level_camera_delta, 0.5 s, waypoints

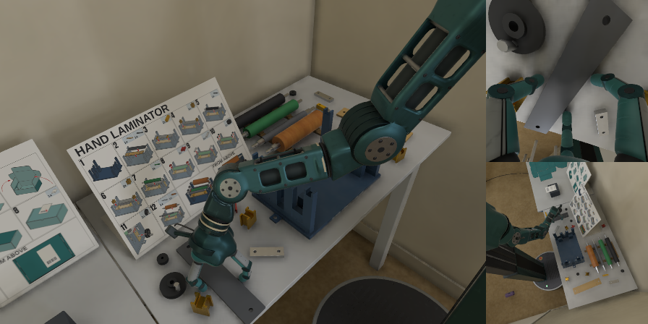R -100 679 407, 2 100 2, 73 -3 68, 85, tips 0 -50 153, 44 26 153, -44 26 153. Base. Camera 695, -5 66 75, 100 7 0

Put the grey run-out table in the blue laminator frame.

R500503501501500499473t500514500i486492500m514492500 B500500500
